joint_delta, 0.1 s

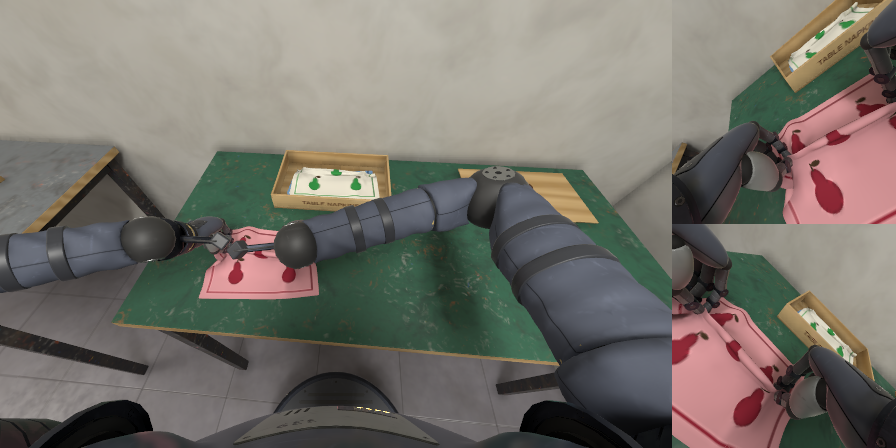R joints 78 6 -101 108 38 -87 101, 438 92 38, -1 2 -100, 99 12 0, 0, tips 15 38 124, 22 49 125, 7 48 125, -13 47 121, -28 49 109. L joints 89 73 -116 129 35 -54 75, 448 274 38, -1 -2 -100, -100 5 1, 0, tips 20 -50 119, 21 -62 124, 5 -40 121, -13 -49 122, -28 -51 109. Torso joints 674. Base. Head 0 52. Camera 126 0 558, 61 0 -79, 0 -100 0

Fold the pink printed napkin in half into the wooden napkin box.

R525497511508525487497500t504527488i497483492m498491495r500500500l500500500 L525506511514529478481500t498488493i500512496m500500499r500500500 B500500500
